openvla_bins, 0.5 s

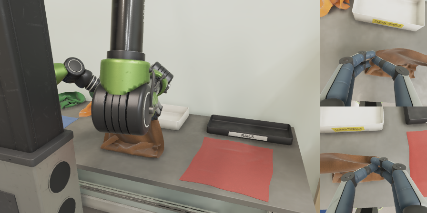R -31 35 1035, 19 60 78, 95 9 -30, 0, tips 0 2 139, 12 2 143, -12 2 143. L -203 12 1094, 19 60 78, 95 8 -30, 0, tips 0 4 140, 12 -5 143, -12 -5 144. Base. Camera 566, 0 -93 -37

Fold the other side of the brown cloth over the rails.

118 142 106 131 128 128 0 128 128 128 128 128 128 128 128 128 120 141 106 132 129 126 0 128 128 128 128 128 128 128 128 128 128 128 128
